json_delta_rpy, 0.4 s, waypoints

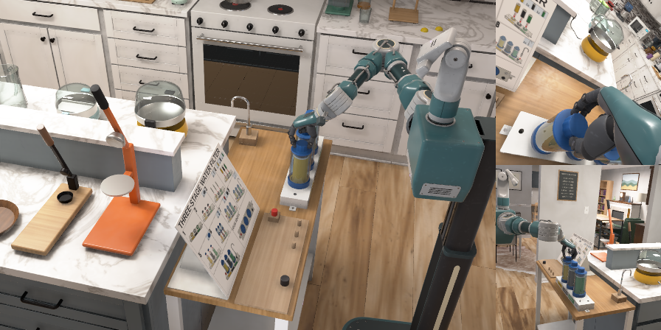R 431 -235 1072, 0 0 -100, 95 -32 0, 32, tips 9 23 124, 26 68 125, 7 72 125, -10 43 56, -22 42 51. Base. Camera 416 1377 2185, 10 -79 -60, -99 -14 2

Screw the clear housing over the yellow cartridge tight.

{"arm": {"position": {"x": -1.3, "y": -1.1, "z": 0.5}, "rotation": {"roll": 0.0, "pitch": 0.1, "yaw": 2.5}, "grip": 0.18, "thumb": {"thumb_x": 17.5, "thumb_y": 43.4, "thumb_z": -19.3}, "index": {"index_x": -5.9, "index_y": -23.2, "index_z": -9.0}, "middle": {"middle_x": -2.5, "middle_y": -23.0, "middle_z": -10.0}, "ring": {"ring_x": -0.1, "ring_y": 0.3, "ring_z": -0.2}, "little": {"little_x": 0.4, "little_y": 0.0, "little_z": 0.0}}, "base": {"forward": 0.0, "left": 0.1, "turn_left": 0.0}}
